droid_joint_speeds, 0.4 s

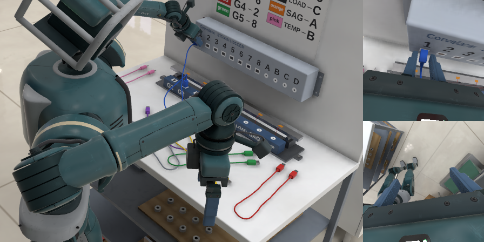R joints 7 123 20 109 -49 102 -153, 312 -366 412, 0 0 -100, 0 -100 0, 110. L joints 62 103 -73 87 -108 43 39, 393 728 198, 51 45 -73, 67 -75 1, 26. Torso joints 486. Base. Camera 171 -1109 1090, 9 82 -56, 100 -5 8

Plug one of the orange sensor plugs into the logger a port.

[0.00, 0.00, 0.00, 0.00, 0.00, 0.00, 0.00, 0.00, 0.13, 0.20, 0.04, 0.30, 0.00, 0.20, 0.02, 0.77, 0.001, 0.000, 0.000, 0.000]
